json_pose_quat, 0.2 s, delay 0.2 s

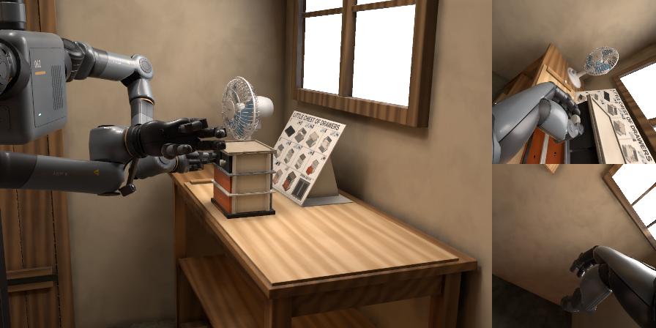R 518 -357 1098, 52 -84 12, 83 53 15, 50, tips 17 14 124, 27 80 125, 6 80 125, -13 40 67. L 488 398 924, 95 31 -1, 30 -90 30, 13, tips 17 -30 124, 25 -61 125, 6 -58 125, -14 -43 56. Base. Camera 589 -1274 1262, 1 98 -21, 100 0 1
{"right": {"position": [0.518, -0.357, 1.098], "rotation": [0.679, 0.365, 0.553, -0.315], "gripper": 0.050, "thumb": [0.017, 0.014, 0.124], "index": [0.027, 0.080, 0.125], "middle": [0.006, 0.080, 0.125], "ring": [-0.013, 0.040, 0.067]}, "left": {"position": [0.488, 0.398, 0.924], "rotation": [0.004, -0.675, -0.219, -0.705], "gripper": 0.013, "thumb": [0.017, -0.030, 0.124], "index": [0.025, -0.061, 0.125], "middle": [0.006, -0.058, 0.125], "ring": [-0.014, -0.043, 0.056]}, "base": [0.000, 0.000, 0.000]}

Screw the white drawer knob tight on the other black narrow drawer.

{"left": {"gripper": 0.025, "thumb": [0.017, -0.025, 0.124], "index": [0.025, -0.066, 0.124], "middle": [0.006, -0.069, 0.124], "ring": [-0.014, -0.041, 0.061]}}
